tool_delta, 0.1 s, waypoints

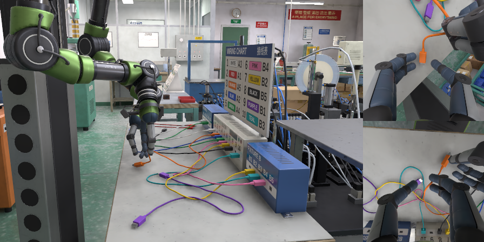R -99 293 925, 0 100 0, -27 0 96, 23, tips 0 -20 145, 12 19 147, -12 19 146. L -140 331 1001, 5 85 -53, -51 -44 -74, 30, tips 0 24 145, 12 -23 147, -12 -23 147. Base. Camera 383, 0 22 98, 100 0 0

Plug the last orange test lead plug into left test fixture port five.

R500500500500500500501t500500500i500500500m500501500 L500502525516491498499i500500500m500500500 B500500500
